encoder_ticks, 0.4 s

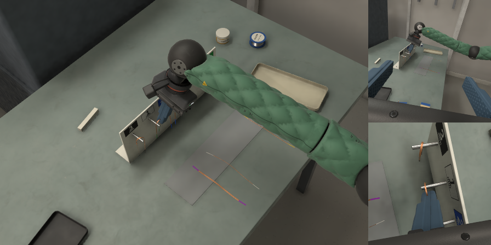R joints 45 50 -25 74 -109 90 -79, 896 -600 921, 24 29 -92, 97 -14 21, 0. L joints 40 24 -20 113 -81 69 -36, 731 30 1189, 5 -99 -14, -100 -4 -5, 110. Torso joints 685. Camera 448 -118 1811, 36 -46 -82, -84 -54 -6
2563,2620,1766,2887,812,3070,1150,0,2506,2321,1821,3330,1131,2828,1642,110,685

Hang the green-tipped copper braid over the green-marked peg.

2507,2667,1803,2939,845,3075,1153,0,2506,2321,1821,3329,1131,2829,1642,110,684
